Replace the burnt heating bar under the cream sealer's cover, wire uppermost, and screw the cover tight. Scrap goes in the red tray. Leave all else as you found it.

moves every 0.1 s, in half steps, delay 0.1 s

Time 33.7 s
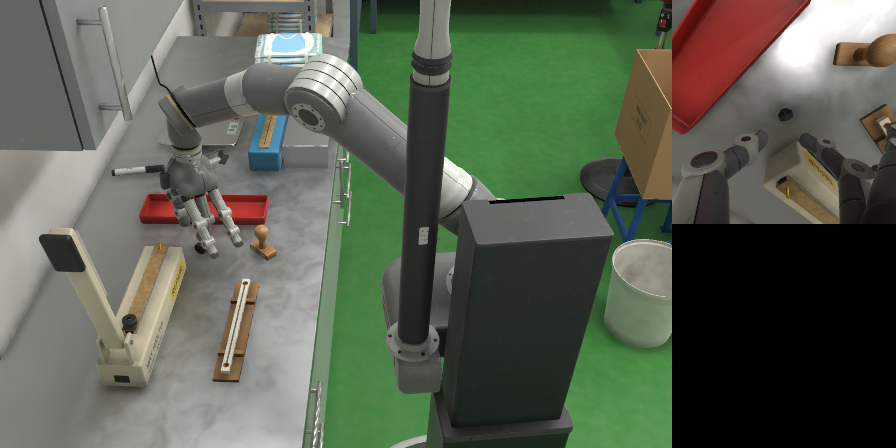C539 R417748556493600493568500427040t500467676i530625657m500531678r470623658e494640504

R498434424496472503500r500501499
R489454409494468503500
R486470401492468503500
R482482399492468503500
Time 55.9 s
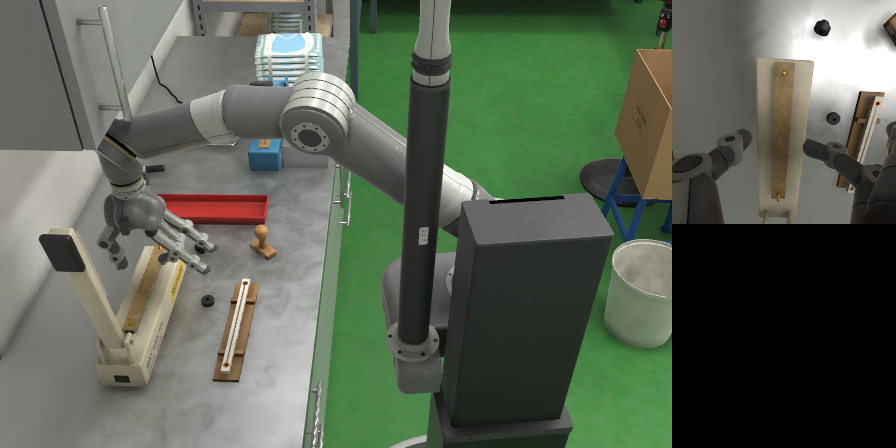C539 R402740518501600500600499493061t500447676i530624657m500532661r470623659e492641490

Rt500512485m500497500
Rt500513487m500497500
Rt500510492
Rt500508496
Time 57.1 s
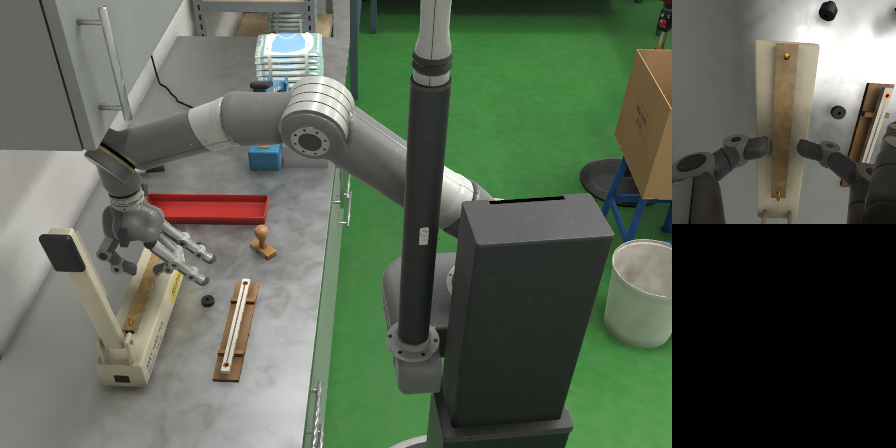C539 R402744513500600500600500494032t500471658i530625657m500526660r470622659e491642487

R500520498
R500514500
R500508500t500506500m500494500r500503497
R502506500t500501500m500499500
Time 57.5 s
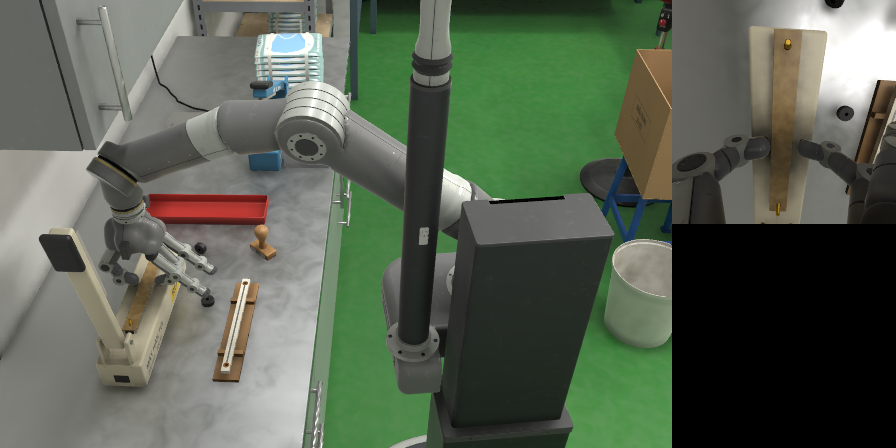C539 R401749512500600500600500494031t500471658i530625657m500526660r470622659e489643487

Rt500502499i500498501m500496499r500501499
Rt500499500i500499500m500496500r500503497
Ri500500499m500495500
Rt500499500
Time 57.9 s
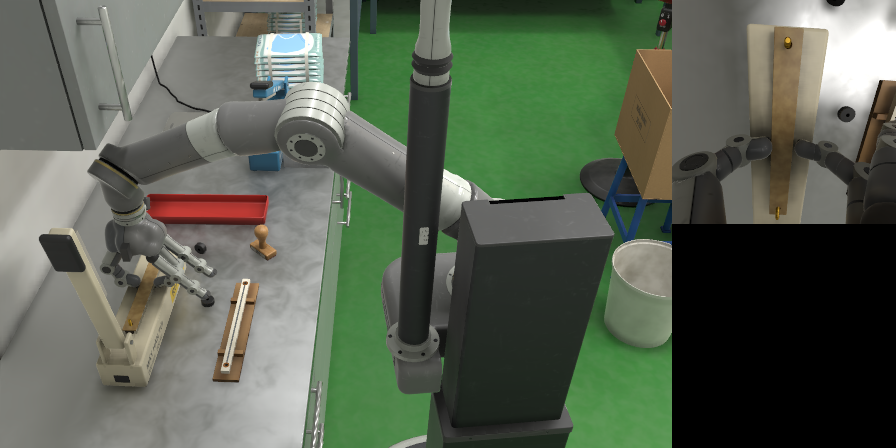C539 R402750512500600500600500494025t500474658i530621660m500522660r470621661e489643487

Rt500501500m500499500
R500498500t500503499i500504496m500498499r500503497
R500496500t500504498i500501499m500496498r500499500
R500494500i500499501r500497502
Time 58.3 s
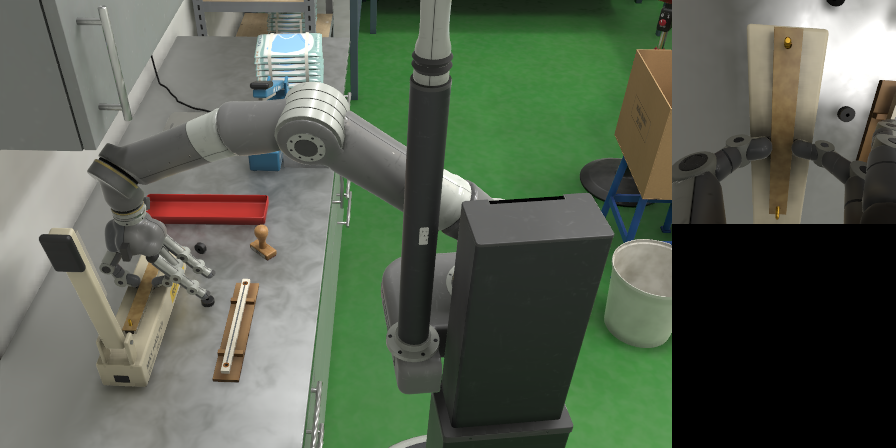C539 R402750512500600500600500494022t500474658i530619662m500519660r470620661e489643487

R500494500t500503499i500498501m500496499r500497502
R500490500t500504499i500498502m500495498r500499501
R500486500i500496503m500494498r500499500
R502482500t500505498i500497502m500493497r500499501
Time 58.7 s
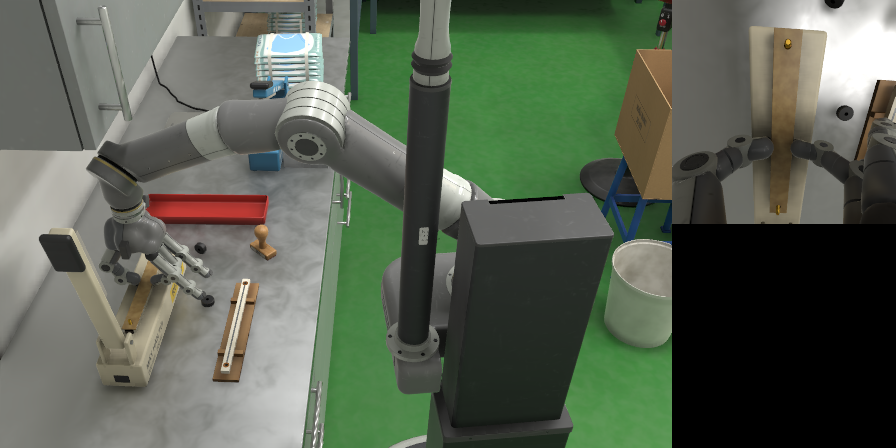C539 R401748511500600500600500494019t500475658i530614666m500518660r470612667e490643487

R502480500i500496503r500497502
R500480500i500496503r500493504
R500482500i500495503r500496503
R500484500i500497502
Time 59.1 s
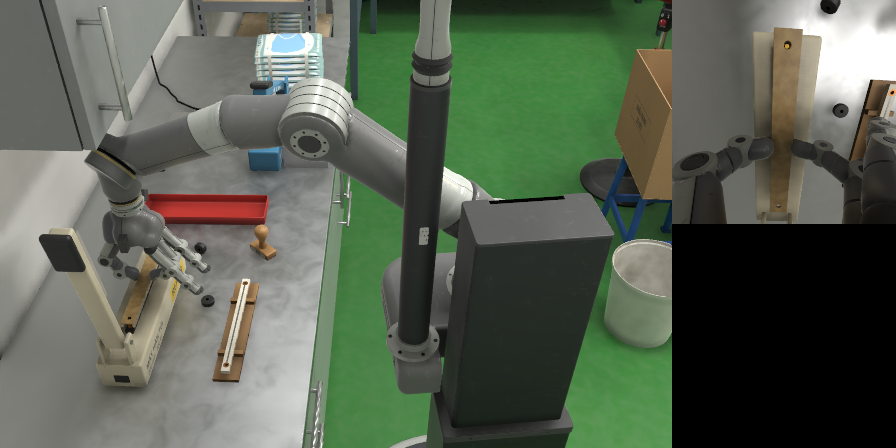C539 R402744511500600500600500494019t500476658i530610669m500518660r470606672e491642487

R500488500
Ri500498501
hold
hold
R514496502500502500500i500497501
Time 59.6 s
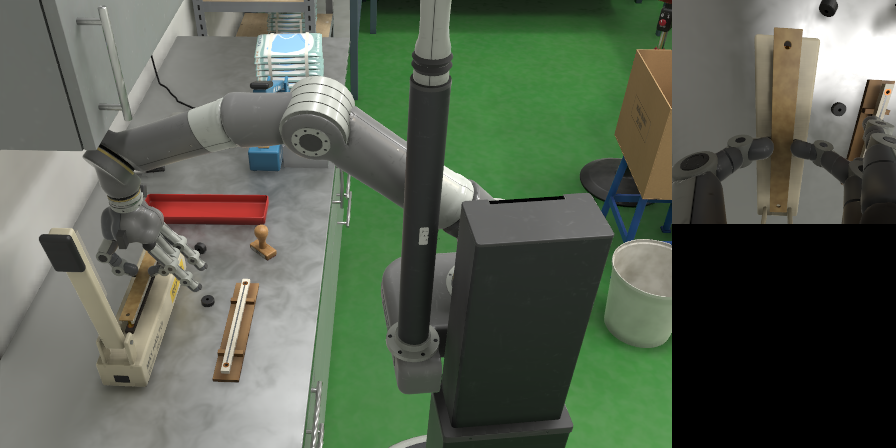C539 R401743511500600500600500494019t500475658i530605672m500518660r470607671e491641487

R531490504
R556484508500502498500i500496502
R577484514500504498500i500495503
R589484518499504496500
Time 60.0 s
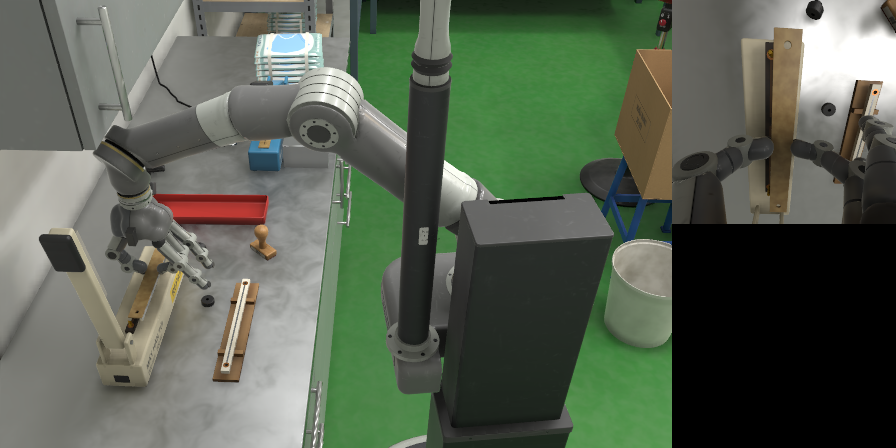C539 R406741512500600500600500493019t500475658i530602673m500518660r470607671e496636486

R596484521499504496500
R598488525499506496500
R601492527499506496500
R599494531499504496500
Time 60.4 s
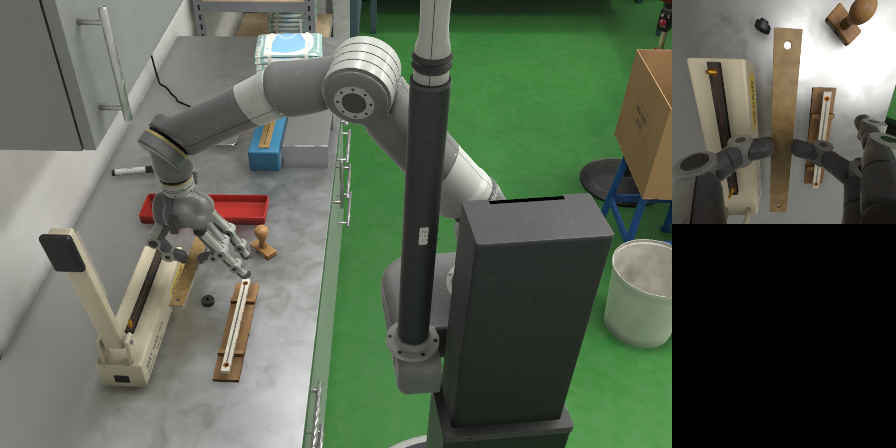C539 R429738517502600500599498489019t500476658i530598676m500518660r470607671e510624487

R597498533499504496500
R596506537499506494500
R592516540499506494500
R586530541499506496500
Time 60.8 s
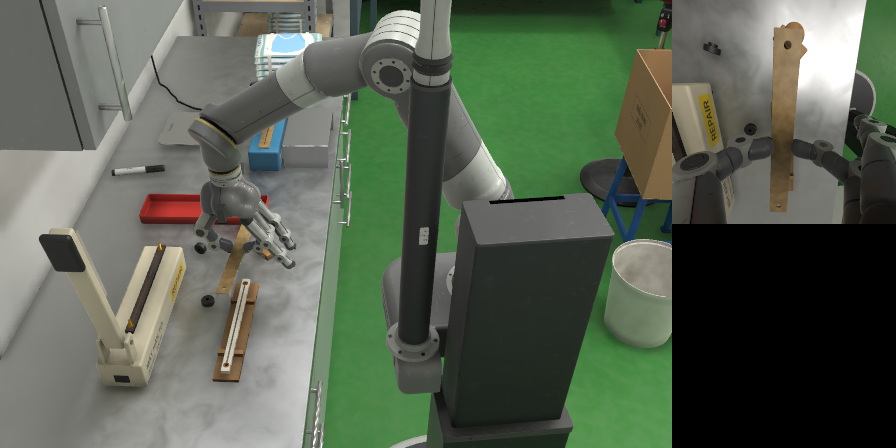C539 R450738524504600499599496485019t500476658i530598676m500518660r470607671e523616489

R578544542499506496500
R561564536499504496500
R544580528499502496500
R525578517500502498500
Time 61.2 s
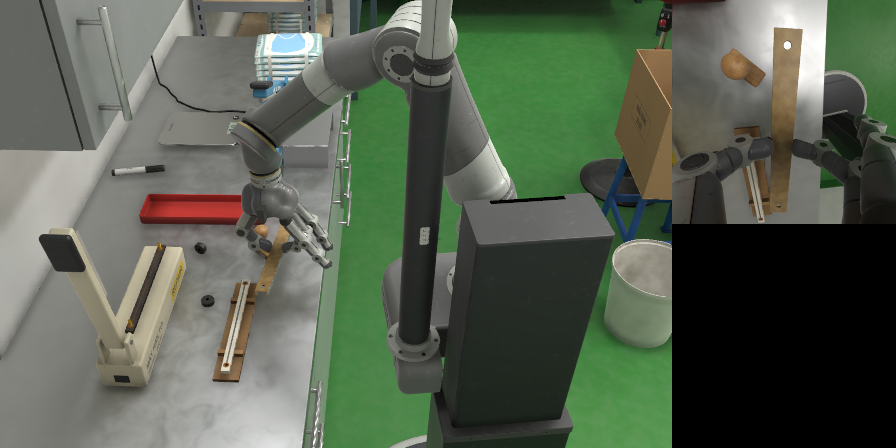C539 R468748532506600498598494481019t500476658i530598676m500518660r470607671e526615493

R511568509
R505550503e462520501
R500534500m500495498e471516498
R500522498t500501499m500498499e484510502
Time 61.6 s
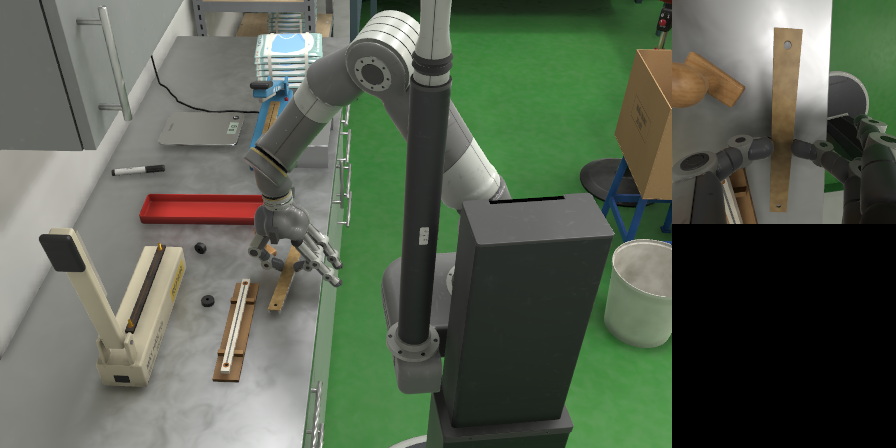C539 R471763535507600497598492480019t500476658i530598676m500518660r470607671e517620496

R500514500t500499500m500501500
Rt500497500m500502500
Rt500496501m500504500
Rt500495500m500505500
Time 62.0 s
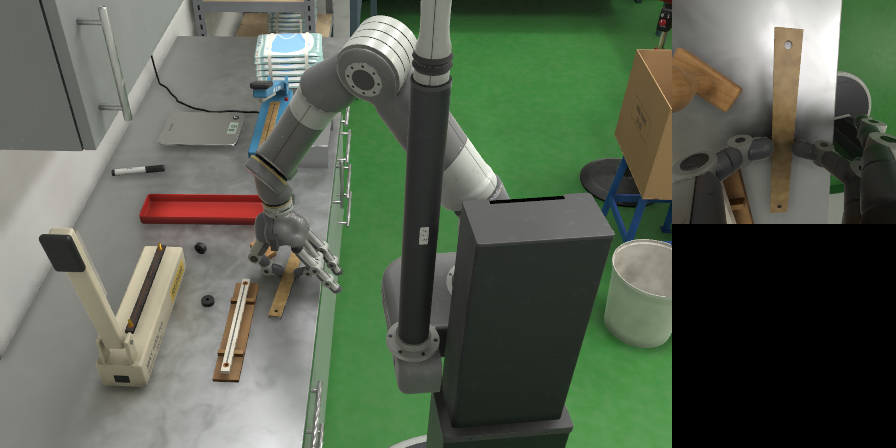C539 R471767535507600498598493480020t500475658i530598676m500519660r470607671e514622496

Rt500497500i500513492m500506500r500508494
Ri500515491r500507495
Ri500516490r500513490
Rt500503500i500518486m500499500r500515488
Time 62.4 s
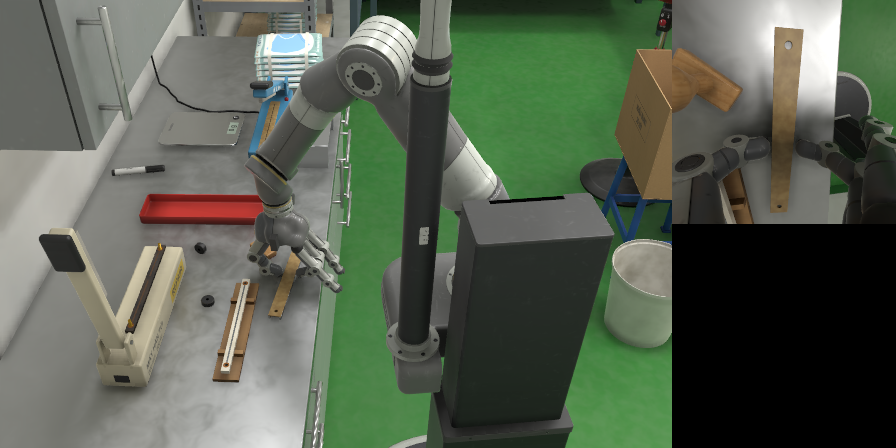C539 R471767535507600498598493480030t500471658i530606671m500525660r470610669e514622496

R502488500t500505500i500512491m500496499r500511491
R500474500i500510492m500497500r500508493
R494458497500500502500t500502499i500504497m500498499r500503497
R481448495501500504500t500503499i500498502m500496498r500499501
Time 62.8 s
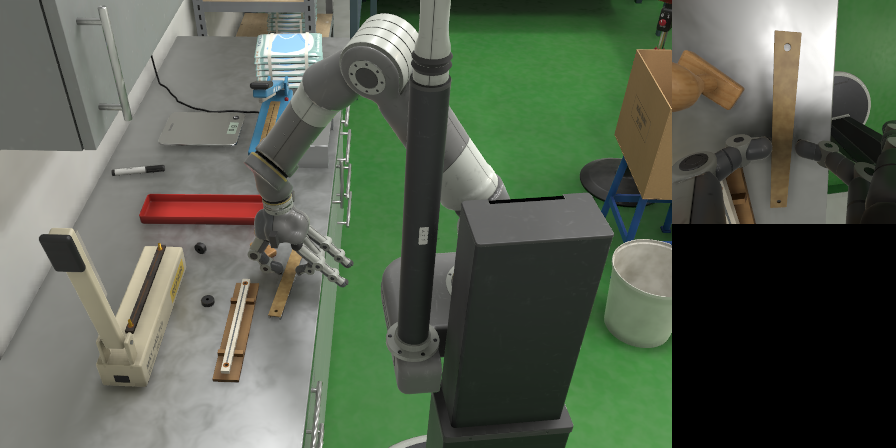C539 R471764535507600498598493480025t500475658i530623658m500523660r470623659e516620495

R458442486501498504500t500499500i500500499m500499500r500501499
R433442481501496504500t500501500i500499501m500497500r500501499
R414448476503496504500t500500501i500502498m500501502r500503497
R408456474503496504500t500501500i500502498m500498500r500502498
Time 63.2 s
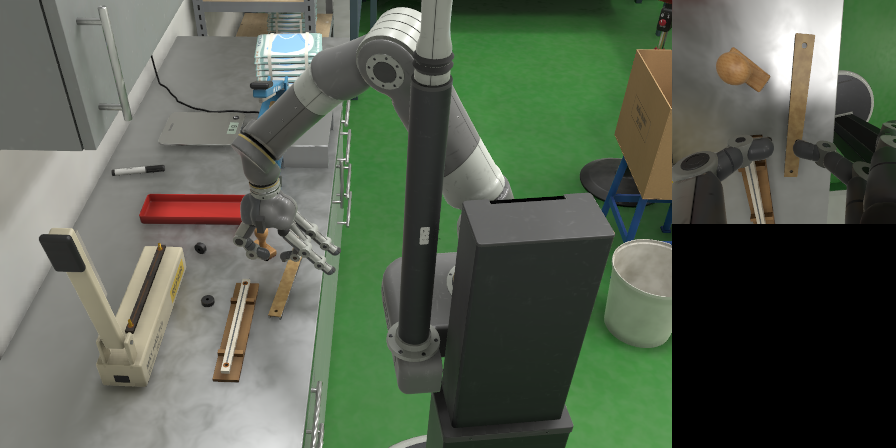C539 R462752532504600498598496482022t500476657i530622660m500521659r470622659e521617492

R405464473501494506500i500503497m500501500r500504496
R404468475501494506500i500504497m500501500
R402472475501496504500
R400474475500496502500i500503497
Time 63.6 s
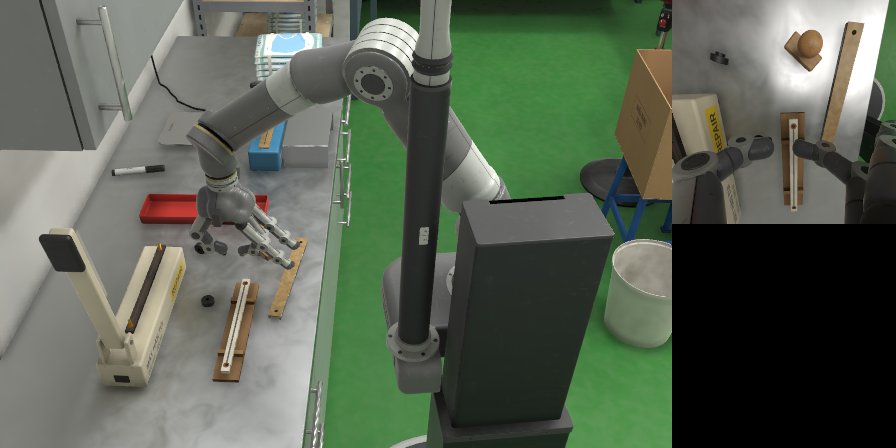C539 R444744527501600500599499485021t500476658i530621660m500520660r470621660e515621490

R400480475500494502500r500505496
R400484475498494502500
R402490477498494502500r500503497
R408498480500494502500
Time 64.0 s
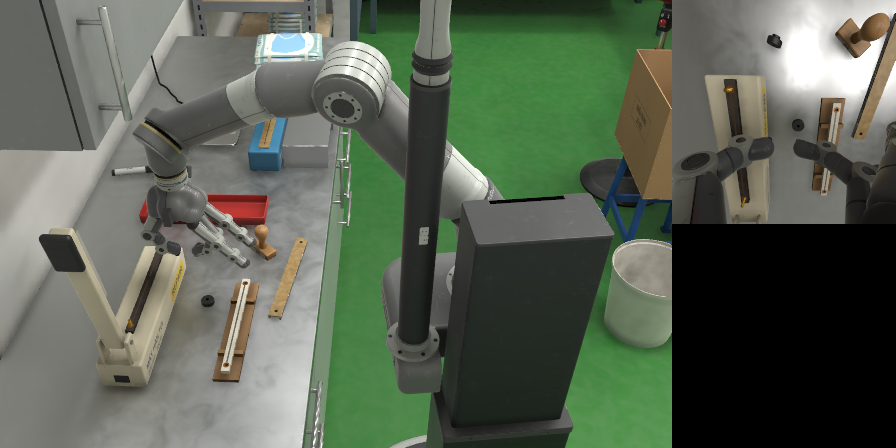C539 R421739522500600500599500489022t500476658i530625657m500521660r470623658e503630489

R431510483
R456516490500496502500
R479510497
hold
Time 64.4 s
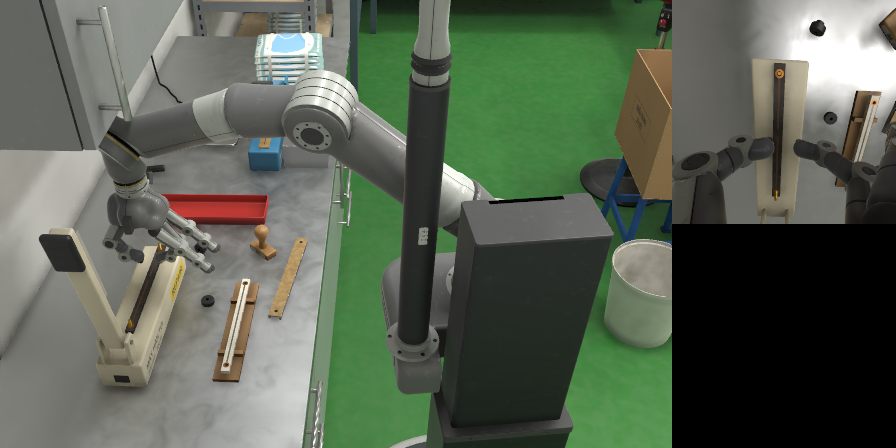C539 R404739518501600500600499492022t500476658i530625657m500521660r470625657e492640489

R502500500
hold
R502502498
R500508484
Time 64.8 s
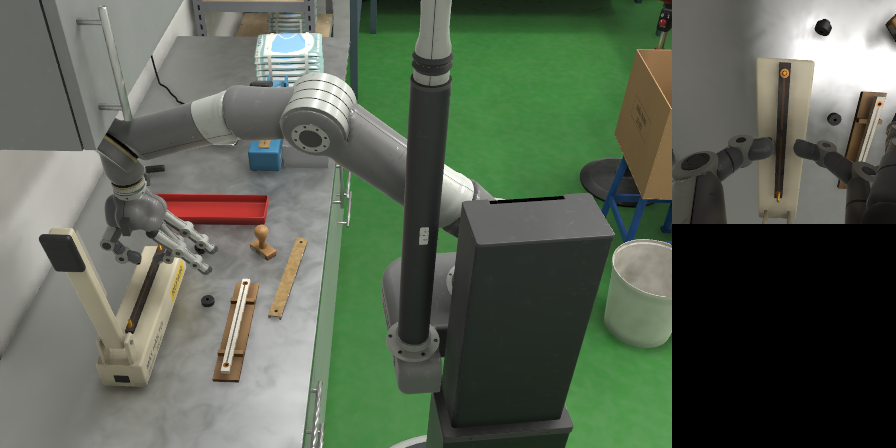C539 R402740518500600500600500493022t500476658i530625657m500521660r470625656e492641489

R500516470
R500528470
R499534478
R501532490
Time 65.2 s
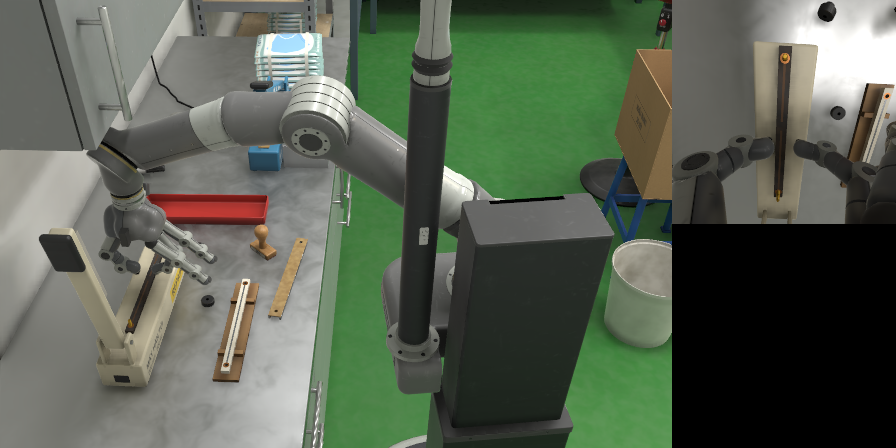C539 R402744513500600500600500493022t500476658i530625657m500521660r470625656e491641487

R501524496
R500514500
R500508500t500504500m500496500
R500506502t500505500
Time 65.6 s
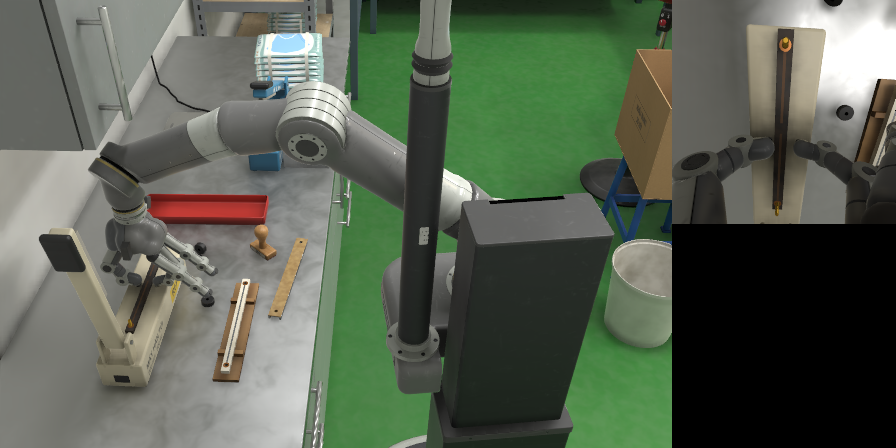C539 R402749511500600500600500493022t500476658i530625657m500521660r470625656e490643486

Rm500495500
Rt500504500m500495500
Rt500498500m500495500
R502500500t500498500m500495500
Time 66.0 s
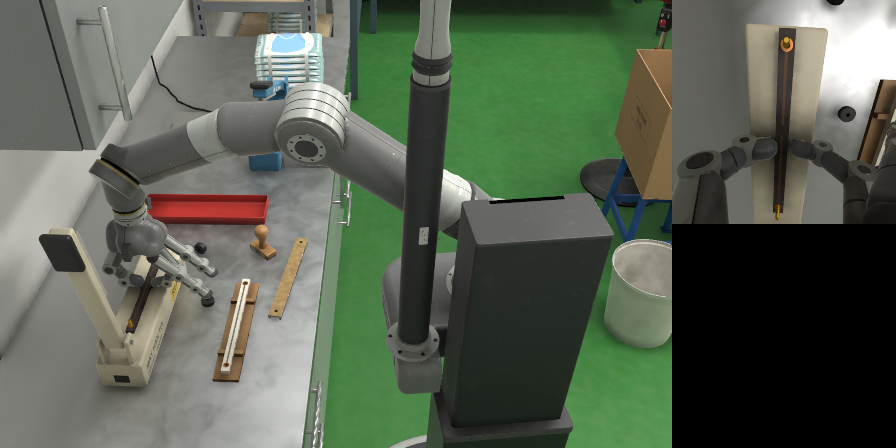C539 R402750512500600500600500493013t500480658i530625657m500517660r470625656e490643486

Rm500495500
R500498500m500495500
R500496500m500495500
R500494500t500502500m500499500
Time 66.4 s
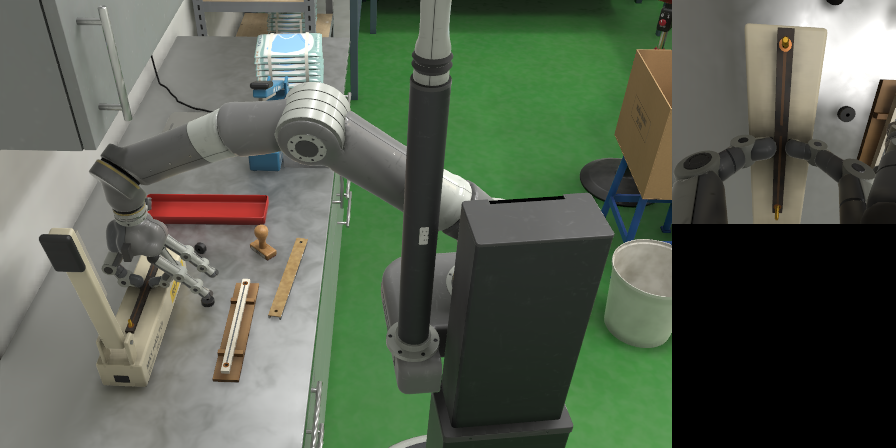C539 R402750511500600500600500493009t500478658i530625657m500511660r470625656e490643486

R500494500t500505498i500497503m500495497r500497503
R500490500i500493506m500495496r500493506
R500486500t500507497m500492495
R500482500i500494505m500491495r500493505
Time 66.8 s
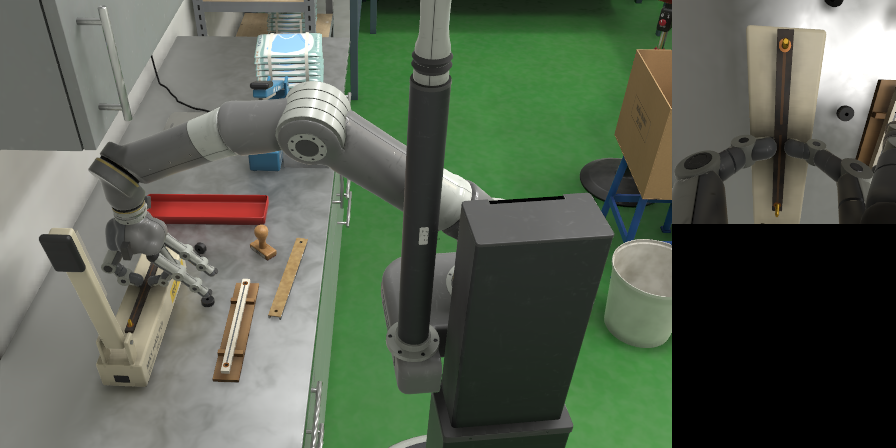C539 R402749512500600500600500493008t500479658i530623659m500511661r470623659e490643486

R502482500t500507497i500494505r500493505
R502480500t500508496i500493505m500490494r500492506
R500482500i500495503m500489493r500493505
R500484500t500508496m500488493r500492505
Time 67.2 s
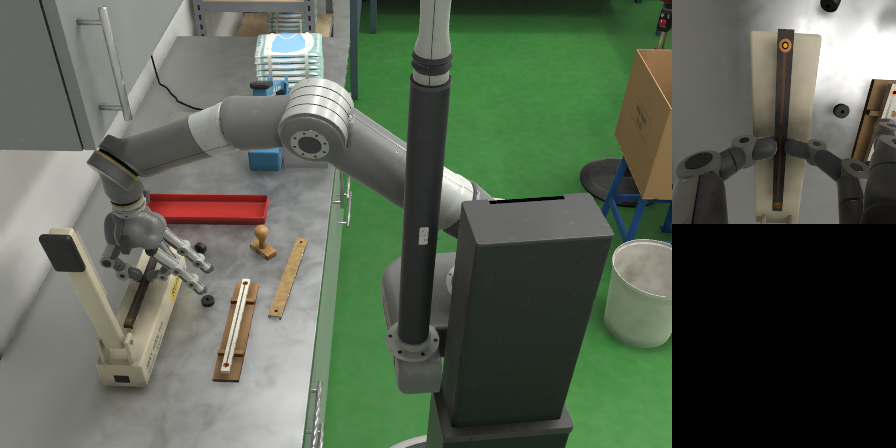C539 R402745511500600500600500493008t500479658i530615665m500511661r470614665e491641486

R502488500t500509496i500496503m500487493
Rt500509495i500493505m500487492r500495503
Rt500510495i500492505m500486492r500496503
Rt500510494i500496502m500485491r500495503
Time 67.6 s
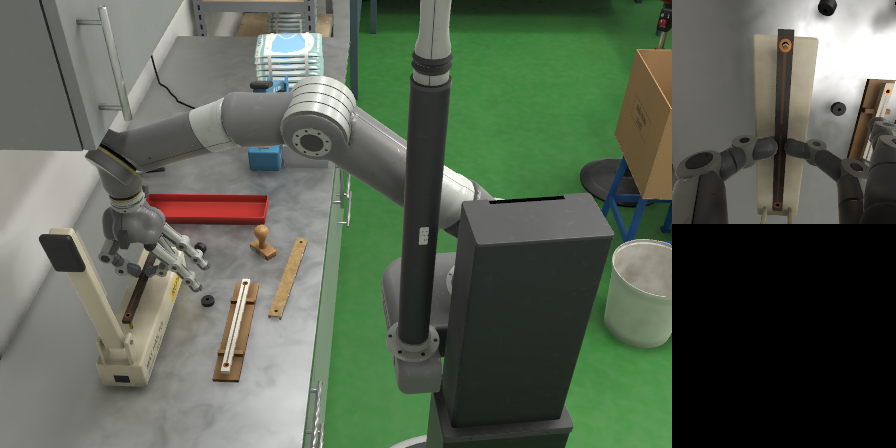C539 R402743511500600500600500493008t500480659i530610669m500511661r470606670e492640486

Rt500511494i500498501m500484490r500495503
R501496504i500496502
R506484515500492500500t500512493i500495503m500483489r500496502
R513470533502482500500
